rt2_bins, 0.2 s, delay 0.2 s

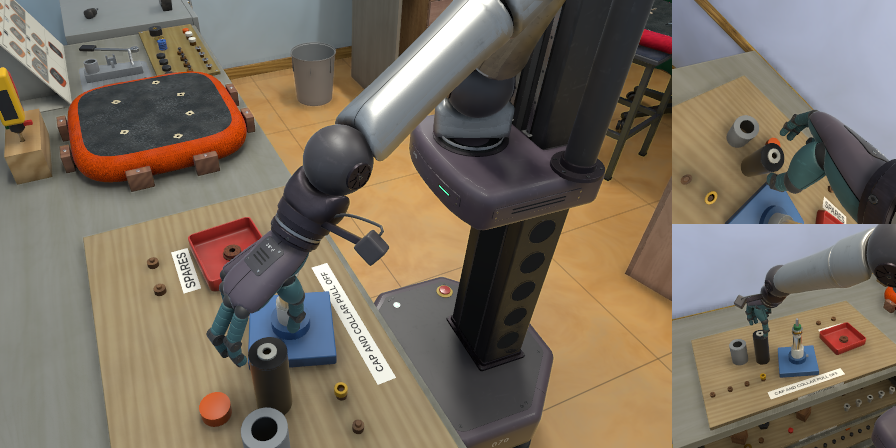R 538 335 937, 2 1 -100, 97 26 3, 62, tips 15 8 124, 23 85 125, 6 85 125, -10 40 66, -21 40 59. Camera 596 759 1478, -25 -72 -65, -94 34 0

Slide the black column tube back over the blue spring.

0 129 128 116 128 128 128 106 128 132 128 128 123 128 128 124 128 128 128 128 128 128 128
